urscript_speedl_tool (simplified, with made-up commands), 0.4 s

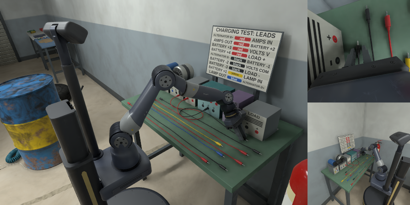R 386 707 839, 37 86 -34, -74 6 -67, 22. Base. Camera 723, -5 48 87, 100 10 0

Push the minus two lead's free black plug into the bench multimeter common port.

speedl(in_tool([0.000, 0.000, 0.001, 0.00, 0.00, 0.00]), a=5)
rq_move(255)
set_base([0.000, 0.000, 0.000])
